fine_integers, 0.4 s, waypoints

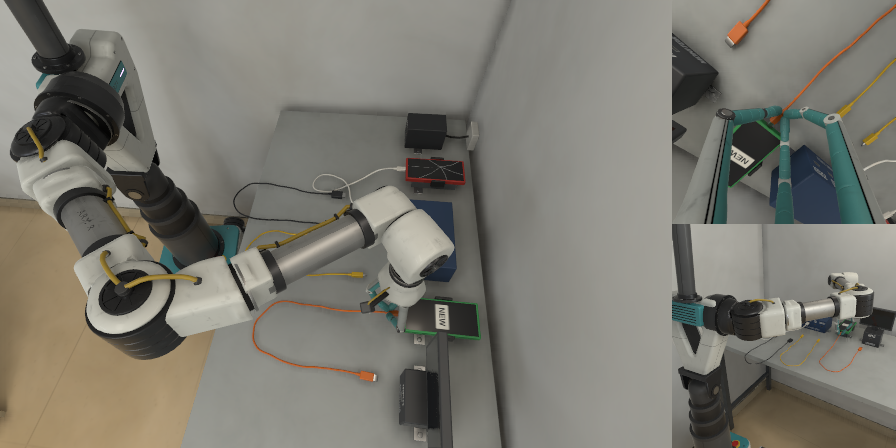R 646 -417 47, -5 2 -100, -11 99 2, 4, tips 0 -10 198, 1 5 199, -7 6 198. Base. Camera 553 -659 781, -1 54 -84, 100 -3 -3
64578,-41654,4736,1676,-30841,-293,371,0,-986,19815,67,532,19908,-734,610,19773,0,0,0

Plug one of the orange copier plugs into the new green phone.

63609,-41468,5013,1664,-30855,-288,50,0,70,19514,-1066,-607,19211,228,-73,19318,6,2,-2
